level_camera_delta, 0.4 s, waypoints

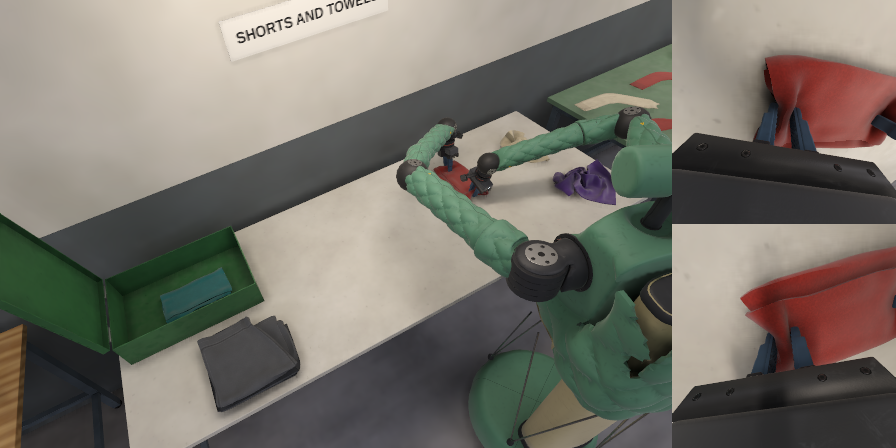R 478 1299 1278, -10 97 22, -39 -24 89, 20. L 400 1299 1455, 9 97 -22, 39 -24 -89, 19. Base. Camera 1317, -8 75 66, 99 11 0

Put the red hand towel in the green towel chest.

R498501505505500501487 L503502494496500498488 B500500500
